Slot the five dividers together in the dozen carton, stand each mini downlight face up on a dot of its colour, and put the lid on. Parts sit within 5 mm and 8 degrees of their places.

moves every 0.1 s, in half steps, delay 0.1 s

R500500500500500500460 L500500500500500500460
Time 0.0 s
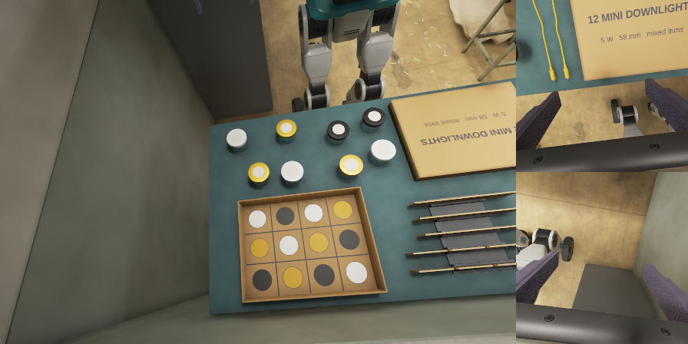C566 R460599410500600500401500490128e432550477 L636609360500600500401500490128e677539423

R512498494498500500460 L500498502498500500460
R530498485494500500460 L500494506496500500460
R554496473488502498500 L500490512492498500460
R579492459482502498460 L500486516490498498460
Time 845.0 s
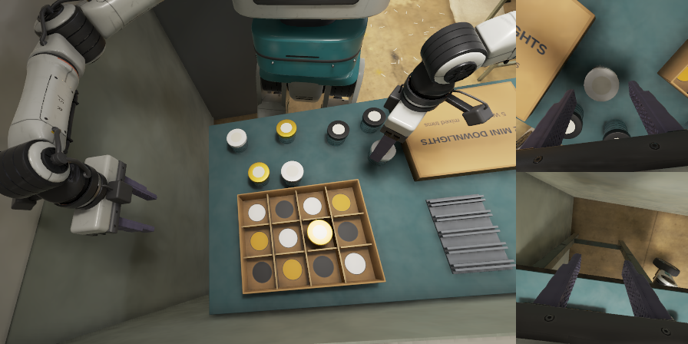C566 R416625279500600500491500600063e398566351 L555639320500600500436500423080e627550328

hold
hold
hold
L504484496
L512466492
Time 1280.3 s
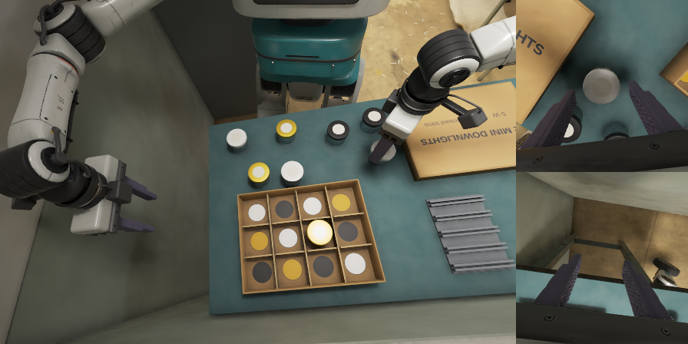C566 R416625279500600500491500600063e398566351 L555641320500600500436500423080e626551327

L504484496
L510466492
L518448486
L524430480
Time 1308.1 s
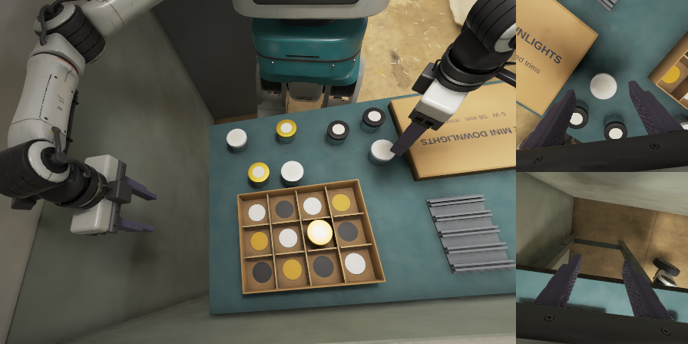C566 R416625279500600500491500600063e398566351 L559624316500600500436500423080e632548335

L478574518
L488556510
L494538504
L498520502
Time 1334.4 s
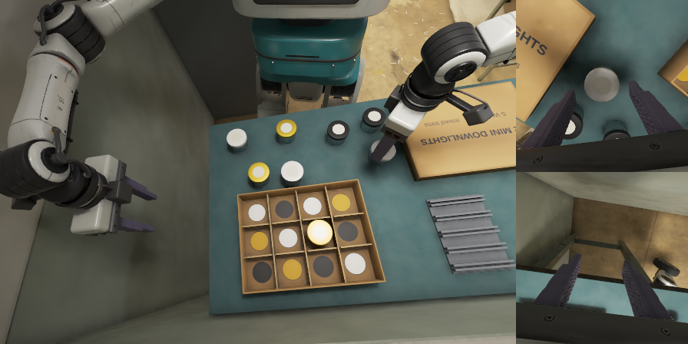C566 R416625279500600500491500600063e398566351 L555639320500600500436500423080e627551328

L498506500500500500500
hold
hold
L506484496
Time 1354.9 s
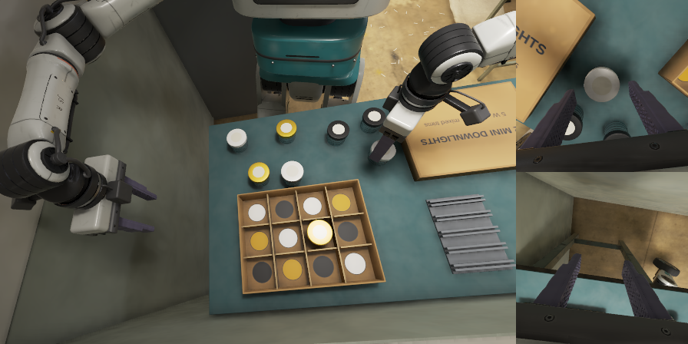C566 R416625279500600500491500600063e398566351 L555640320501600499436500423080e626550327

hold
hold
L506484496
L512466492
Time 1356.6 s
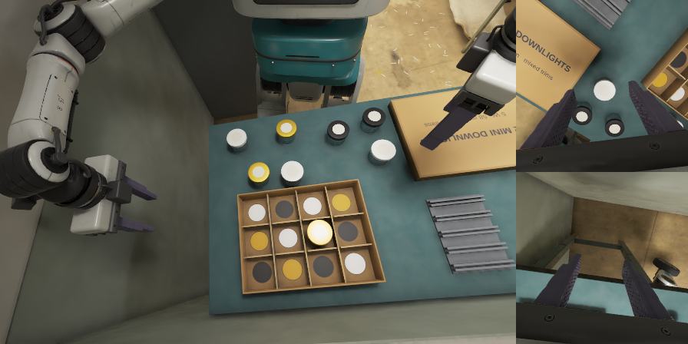C566 R416625279500600500491500600063e398566352 L566606310500600499436500423080e635545341

L494516506
L486532510
L478552516
L470570525
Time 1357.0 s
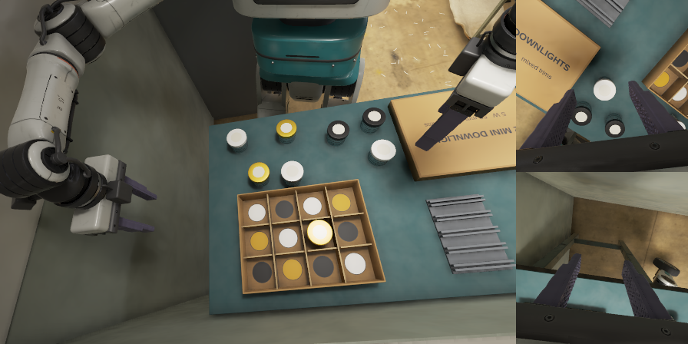C566 R416625279500600500491500600063e398566352 L565609311500600499436500423080e634546340

L466584529e479504470
L466592529e475504464
L472586524e475510464
L478574518502500502500e477514468
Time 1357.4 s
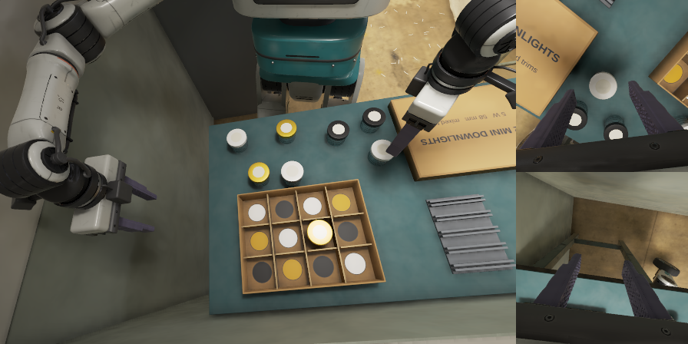C566 R416625279500600500491500600063e398566351 L558627317501600499436500423080e630547333

L488556510e486516478
L494538504e494522486
L498520502
hold
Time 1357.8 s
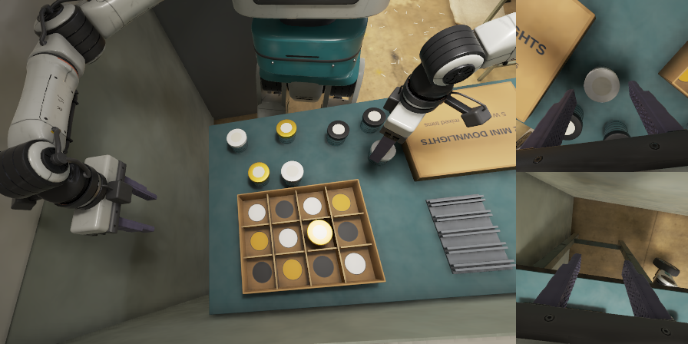C566 R416625279500600500491500600063e398566351 L555640320500600500436501423080e626550327

hold
hold
L504484496
L510466490
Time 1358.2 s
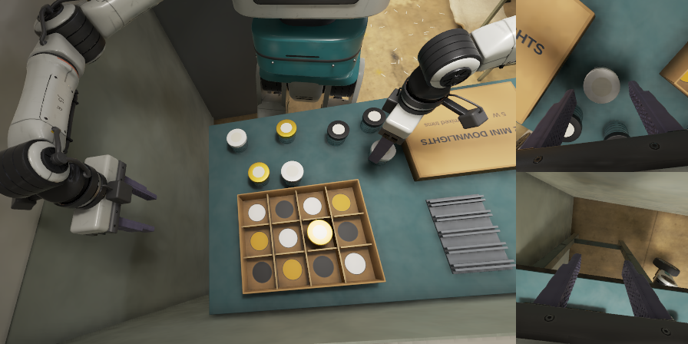C566 R416625279500600500491500600063e398566352 L555640320500600500436500423080e626551327

L518446484
L524430480
L530414477
L532406473
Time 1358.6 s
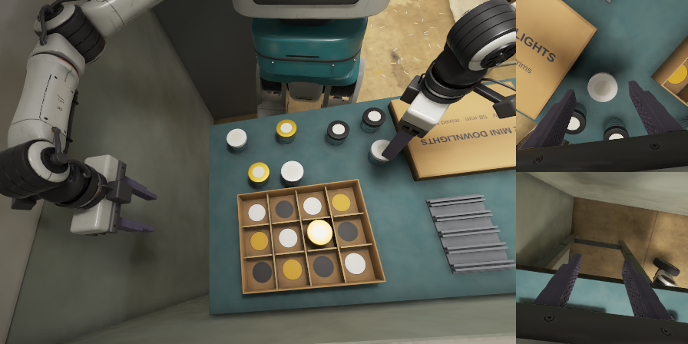C566 R416625279500600500491500600063e398566352 L559627316500600500436500423080e631550333

L530412475e514484528
L526426480e508482520
L520446486
L512464490
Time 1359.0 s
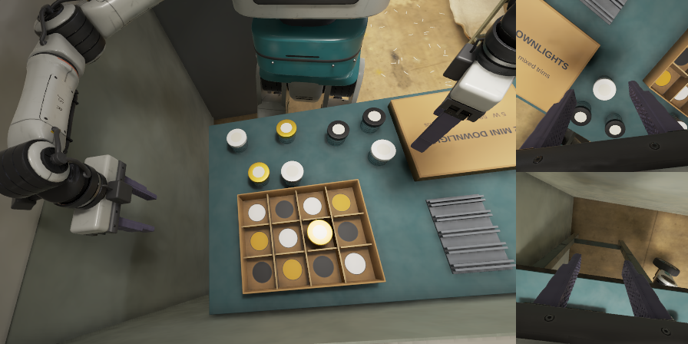C566 R416625279500600500491500600063e398566352 L565609311499600500436500423080e635547340

L506482494
hold
hold
hold
L494516506
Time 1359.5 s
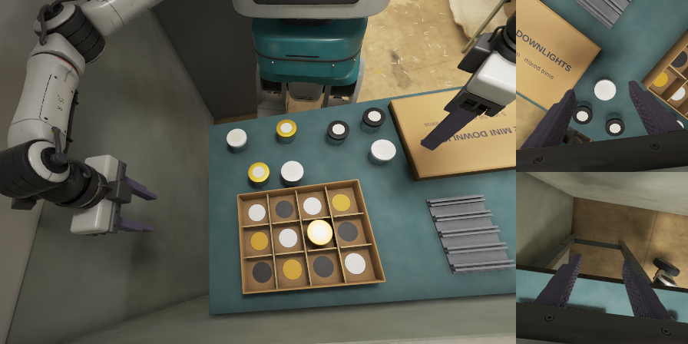C566 R416625279500600500491500600063e398566352 L567606310500600500436500423080e635546340

L486534512
L478554518
L470570523
L464584527e484504472
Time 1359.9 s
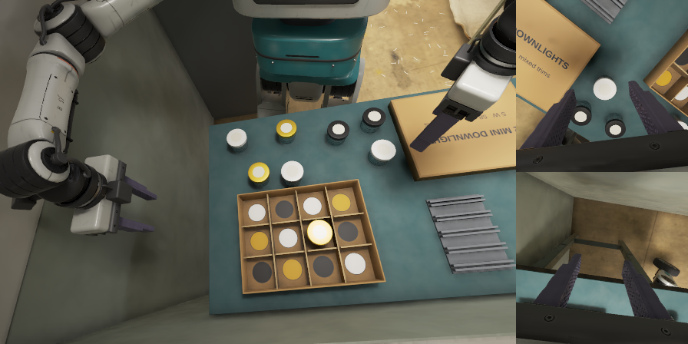C566 R416625279500600500491500600063e398566352 L564613313500600500436500423080e634547338

L464592529e477502466
L472586524
L480574518
L488556510
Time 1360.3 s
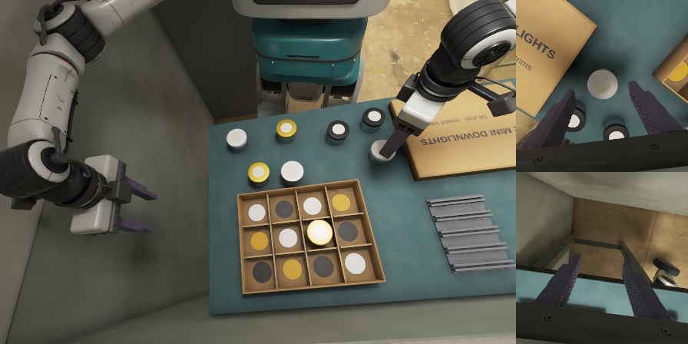C566 R416625279500600500491500600063e398566352 L557632318501600500436501423080e629548331

L494538506
L496518502
L500506500498500500500
hold
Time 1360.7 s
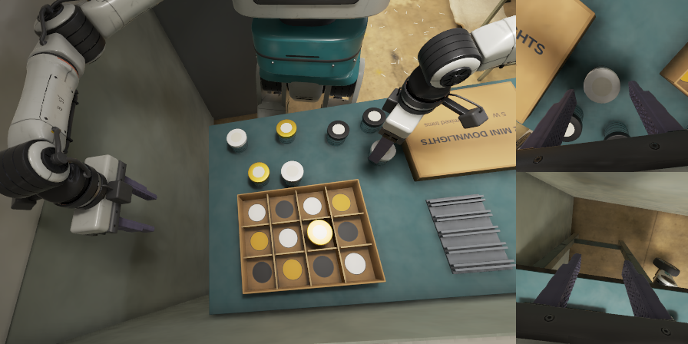C566 R416625279500600500491500600063e398566351 L555641320500600500436500423080e626551327

hold
L504484496
L510466490
L518446484
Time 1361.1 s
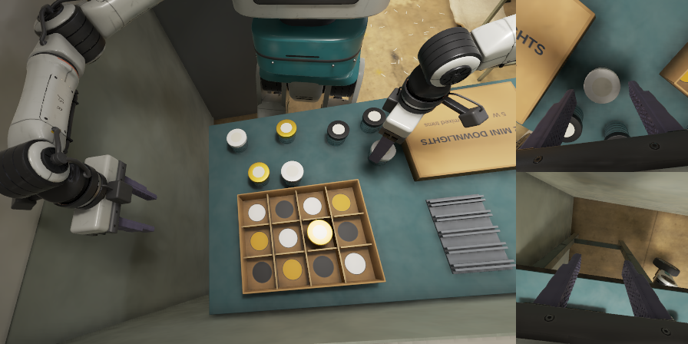C566 R416625279500600500491500600063e398566352 L555640320500600500436500423080e627551328

L524430480
L530414477e525484540
L532406475e521482536
L528412476e514486526
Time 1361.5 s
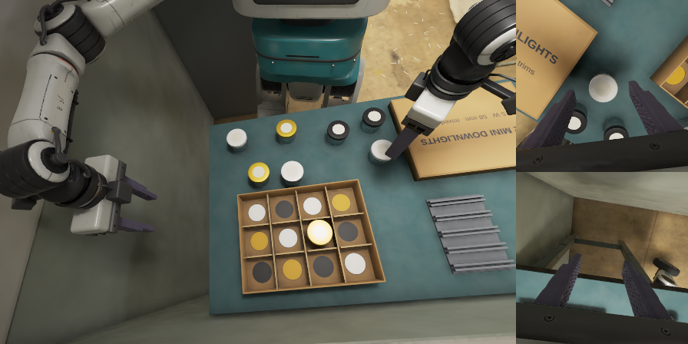C566 R416625279500600500491500600063e398566352 L560625315500600499436499423080e633549335

L526426480e508488518
L520444484
L512462490
L506482496
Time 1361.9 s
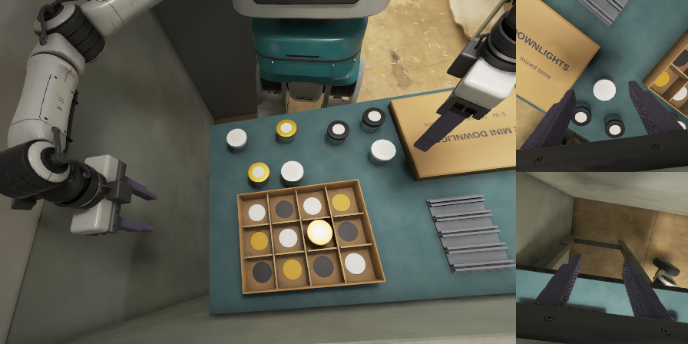C566 R416625279500600500491500600063e398566352 L566608311500600499436499423080e635547340

hold
hold
hold
L494516504
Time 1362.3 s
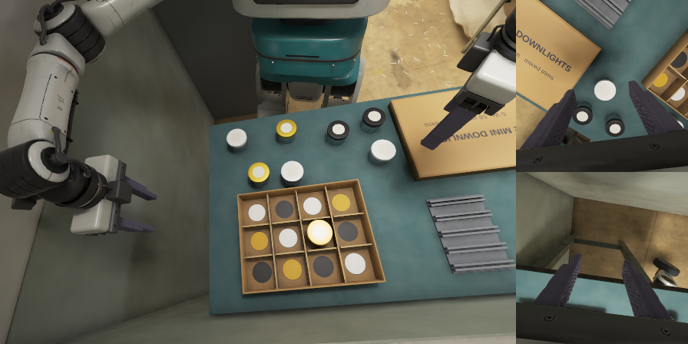C566 R416625279500600500491500600063e398566352 L567606310500600500436500423080e635546340

L486534510
L476554518
L470570525
L466586529e482504472
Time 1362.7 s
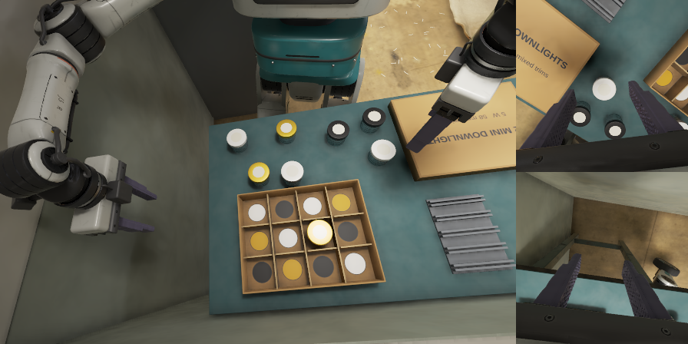C566 R416625279500600500491500600063e398566352 L563615313500600500436500423080e634547338

L464592529e475504464
L470586525e475510464
L478574518e477514468
L488556510
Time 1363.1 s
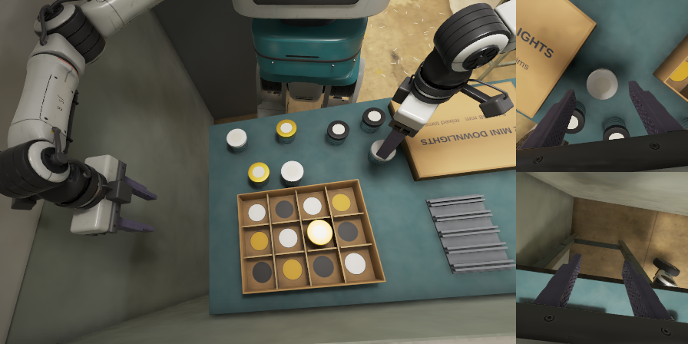C566 R416625279500600500491500600063e398566352 L556634319501600500436500423080e628548331

L494538504
L498520502
hold
hold
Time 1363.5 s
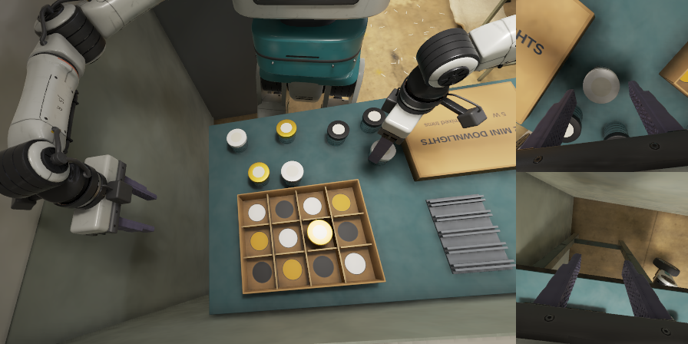C566 R416625279500600500491500600063e398566351 L555641320500600500436500423080e626551327

hold
hold
L504484494
L510466490
L518448486
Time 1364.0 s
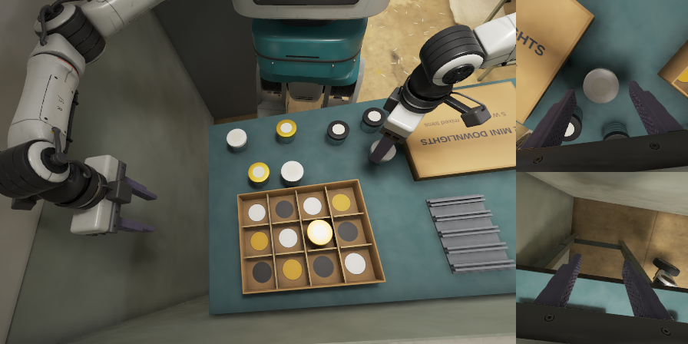C566 R416625279500600500491500600063e398566351 L555638319500600499436500423080e627551328

L524430482
L530414475502500500500e527484540
L532406473
L530412475
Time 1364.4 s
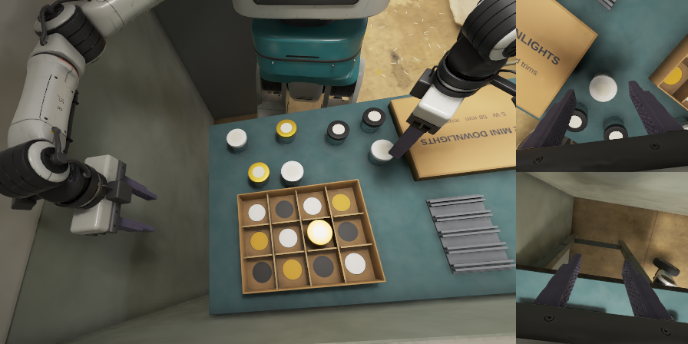C566 R416625279500600500491500600063e398566351 L561622315500600500436500423080e632548335

L526426480
L520444484
L512464490
L506482494
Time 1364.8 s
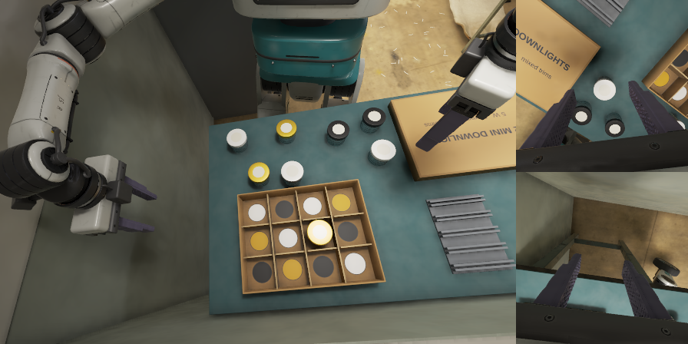C566 R416625279500600500491500600063e398566351 L566607311499600500436500423080e635547340

hold
L500500500
hold
L498504502
L494516506
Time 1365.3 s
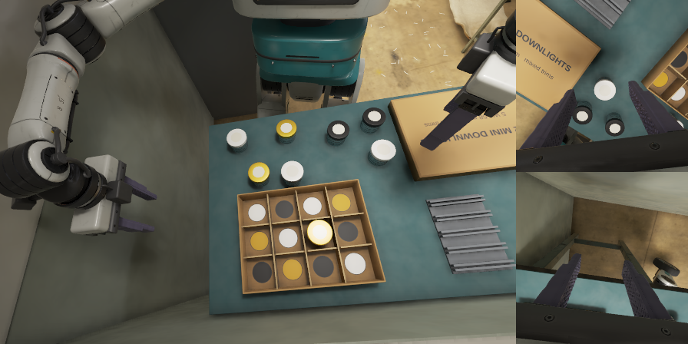C566 R416625279500600500491500600063e398566351 L566606310500600500436500423080e635546340

L488532510
L478552516e494500488
L470570525e490500482
L466584529e482504472
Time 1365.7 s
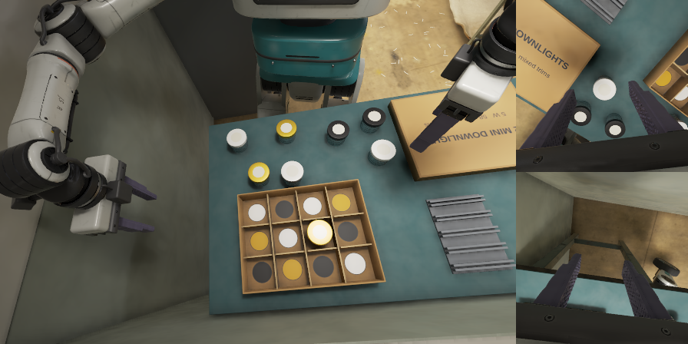C566 R416625279500600500491500600063e398566351 L564613312500600500436500423080e634547338

L464592529e475510462
L470586525e475512462
L478574518e479514468
L488556510e484514478
